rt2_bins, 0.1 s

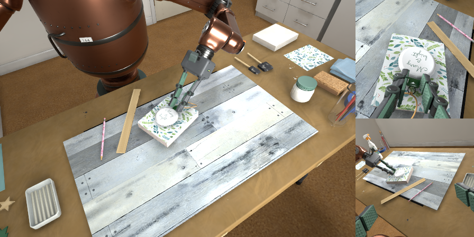R 511 -74 300, -2 88 -48, 99 -4 -11, 138. L 337 426 66, 60 -37 -71, -53 -85 0, 25. Camera 846 586 626, -61 -19 -77, -24 97 -6

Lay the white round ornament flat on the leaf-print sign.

0 128 128 128 128 128 128 0 128 128 128 128 128 128 225
